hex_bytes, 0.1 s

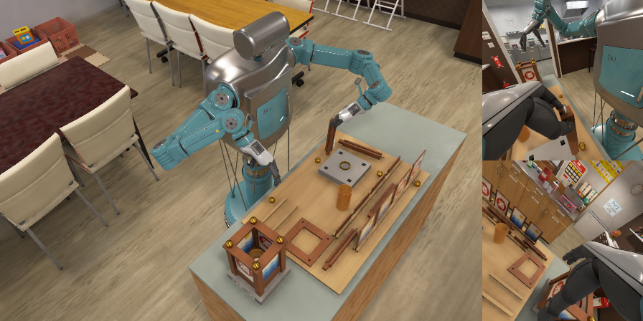R -10 945 826, 1 100 0, 73 -1 -68, 96, tips 15 -12 123, 21 106 124, 4 106 125. L 292 1037 1161, -40 84 36, 70 3 71, 8, tips 15 -31 124, 15 -62 125, 7 -45 63. Base. Camera 2101, -7 73 68, 100 10 0

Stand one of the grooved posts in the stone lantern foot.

8008008008008008000008008008008008008008008008007BF8CB7E9815878804FFF800800800800800800800800800800800800
